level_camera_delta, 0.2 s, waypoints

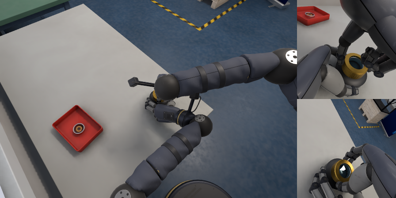R 63 549 353, -1 100 0, 17 0 98, 54, tips 15 11 125, 24 81 126, 6 80 126, -10 40 58, -21 39 53. L 64 586 342, -8 59 80, 99 0 10, 78, tips 15 -1 124, 24 -95 125, 7 -94 126, -10 -43 56, -22 -42 51. Camera 1458, 2 86 51, 100 -3 0

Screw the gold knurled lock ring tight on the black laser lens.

R499500500501522499486t500501500i501500500m500500499r500501500l500501501 L499501500500500500485t501454492i499525499m499522498r499500500l501500500
